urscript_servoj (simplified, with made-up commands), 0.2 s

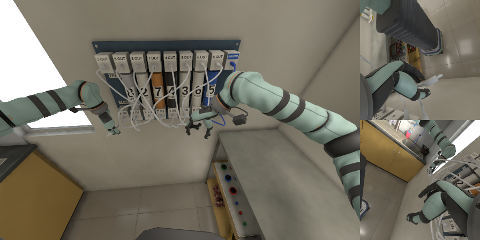R joints 74 49 -48 112 123 -86 23, 390 -33 1194, -8 2 -100, 20 98 0, 32, tips 12 8 104, 13 69 105, 6 37 62. L joints 71 77 -68 90 -100 94 41, 489 355 1101, 44 19 -88, 57 69 44, 26, tips 12 -20 104, 18 -58 106, 3 -59 105. Torso joints 360. Base. Head 4 38. Camera 95 7 1502, 77 5 -64, 7 -100 0
right: servoj([1.2916, 0.8633, -0.8300, 1.9488, 2.1391, -1.4939, 0.4091])
right: rq_move(154)
right: set_thumb([0.012, 0.008, 0.104])
right: set_index([0.013, 0.069, 0.105])
right: set_middle([0.006, 0.037, 0.062])
left: servoj([1.2442, 1.3503, -1.1829, 1.5669, -1.7397, 1.6449, 0.7197])
left: rq_move(173)
left: set_thumb([0.012, -0.020, 0.104])
left: set_index([0.018, -0.058, 0.106])
left: set_middle([0.003, -0.059, 0.105])
set_torso([0.360])
set_base([0.000, 0.000, 0.0000])
set_head([0.0692, 0.6619])

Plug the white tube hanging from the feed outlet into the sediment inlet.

right: set_thumb([0.013, 0.009, 0.104])
left: servoj([1.2555, 1.3742, -1.1717, 1.6029, -1.7365, 1.6545, 0.7363])
left: rq_move(174)
left: set_index([0.017, -0.058, 0.106])
set_base([0.000, 0.000, -0.0002])
